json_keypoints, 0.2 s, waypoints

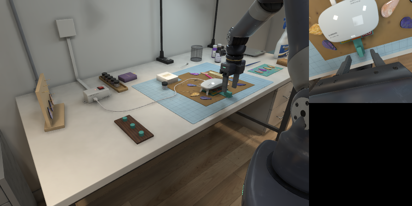R 331 -409 800, 0 0 -100, -41 -91 0, 60. Base. Camera 182 473 1193, 46 -74 -49, -86 -52 -3
{"arm": {"points": [331.0, -408.9, 920.3, 347.3, -372.8, 800.2, 314.3, -445.4, 800.4]}, "base": [0.0, 0.0, 0.000]}

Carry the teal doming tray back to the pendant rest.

{"arm": {"points": [337.1, -411.6, 904.7, 347.4, -389.0, 784.7, 326.6, -434.8, 784.8]}, "base": [0.0, 0.2, 0.000]}
